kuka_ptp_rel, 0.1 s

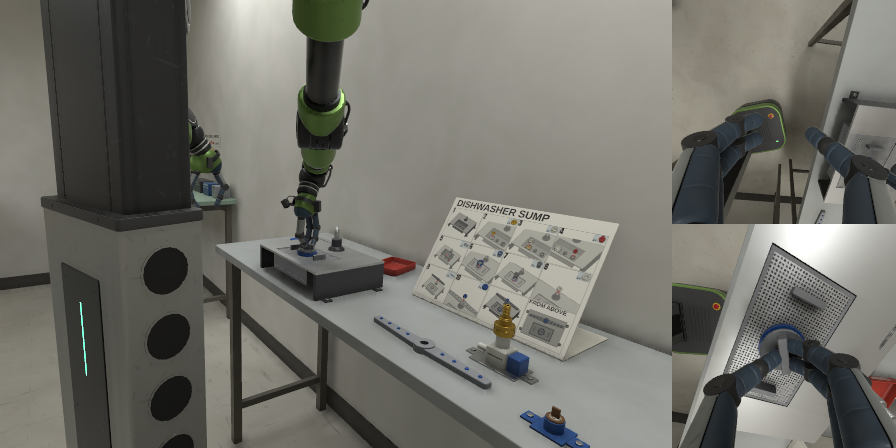R joints -42 47 32 16 -108 29, 509 191 110, 11 3 -99, 96 24 12, 4, tips 0 -10 144, 12 10 147, -12 10 147. L joints 51 -11 133 37 -102 127, 324 419 222, 0 0 -100, 96 -28 0, 46, tips 0 32 145, 12 -31 147, -12 -31 146. Torso joints 777. Base. Camera -403 -624 413, 77 60 -19, 62 -78 4

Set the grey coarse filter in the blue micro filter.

R: PTP_REL {A1 0.02, A2 0.03, A3 -0.07, A4 0.00, A5 0.04, A6 -0.03}
R: GRIP(0.0)
R: SET_thumb({thumb_x 0.0, thumb_y -22.0, thumb_z 10.8})
R: SET_index({index_x 0.0, index_y 18.5, index_z 9.5})
R: SET_middle({middle_x 0.0, middle_y 20.3, middle_z 11.2})
L: GRIP(46.0)
